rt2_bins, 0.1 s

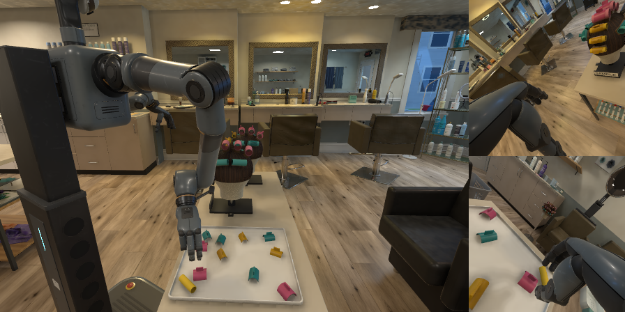R 46 -462 86, -9 -10 -99, -73 -67 13, 38, tips 17 20 124, 26 74 124, 6 74 124, -13 40 67. L 506 128 332, 0 0 -100, -100 0 0, 96, tips 17 13 122, 29 -106 123, 6 -107 125, -18 -107 121. Base. Camera -381 -857 568, 82 49 -30, 51 -86 -1

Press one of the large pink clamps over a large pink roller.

0 127 128 127 128 128 128 154 128 128 128 128 128 128 128 128 128 128 128 128 128 128 128 128 128 128 0 128 128 128 128 128 128 128 128 128 128 128 128 128 128 128
